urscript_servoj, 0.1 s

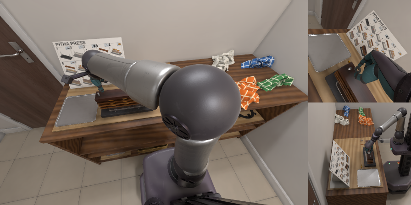R joints -63 13 -25 93 -3 37 14, 465 344 186, 3 2 -100, 88 48 3, 10, tips 15 29 125, 15 65 125, 6 44 69, -10 41 61, -21 40 55. Torso joints 542. Base. Camera 15 142 600, 60 -11 -79, -17 -98 0
servoj([-1.0923, 0.2211, -0.4311, 1.6254, -0.0584, 0.6478, 0.2386])
rq_move(227)
set_thumb([0.015, 0.029, 0.125])
set_index([0.015, 0.065, 0.125])
set_middle([0.006, 0.044, 0.069])
set_ring([-0.010, 0.041, 0.061])
set_little([-0.021, 0.040, 0.055])
set_torso([0.542])
set_base([0.000, 0.000, 0.0000])

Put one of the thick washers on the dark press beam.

servoj([-1.1062, 0.2292, -0.4321, 1.6162, -0.0665, 0.6599, 0.2676])
rq_move(255)
set_thumb([0.015, 0.036, 0.123])
set_index([0.016, 0.059, 0.124])
